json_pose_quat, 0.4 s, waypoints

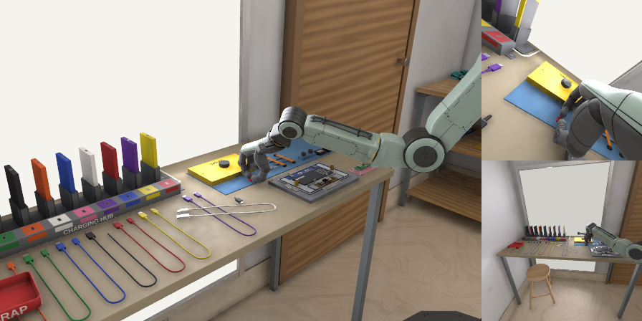R 710 -213 806, 5 -6 -100, 60 -80 8, 0, tips 22 42 129, 25 68 131, 8 54 76, -13 52 67. Base. Camera 767 991 1388, -2 -92 -39, -100 1 1
{"arm": {"position": [0.710, -0.213, 0.806], "rotation": [0.036, 0.947, 0.318, 0.014], "gripper": 0.000, "thumb": [0.022, 0.042, 0.129], "index": [0.025, 0.068, 0.131], "middle": [0.008, 0.054, 0.076], "ring": [-0.013, 0.052, 0.067]}, "base": [0.000, 0.000, 0.000]}

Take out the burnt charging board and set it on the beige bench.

{"arm": {"position": [0.698, -0.212, 0.829], "gripper": 0.015, "thumb": [0.022, 0.032, 0.130], "index": [0.023, 0.080, 0.131], "middle": [0.008, 0.053, 0.087], "ring": [-0.013, 0.049, 0.079]}}
